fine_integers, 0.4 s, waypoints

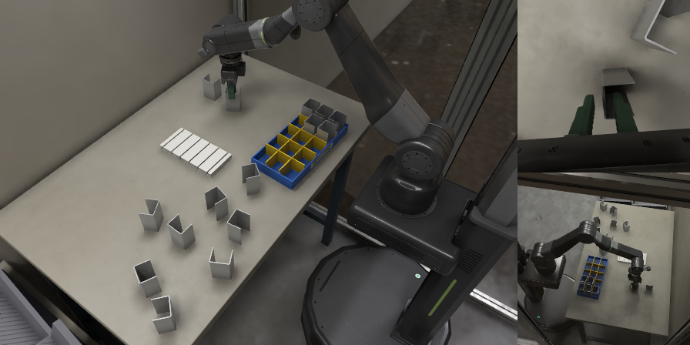R 692 -34 81, 0 0 -100, 50 -87 0, 24. Base. Camera -22 839 960, 38 -54 -75, -82 -57 0
69182,-3401,8060,-30356,-8081,-36,2355,0,0,0

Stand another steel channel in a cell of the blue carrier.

69225,-3402,6159,-30352,-8074,1,0,-14,-10,-2
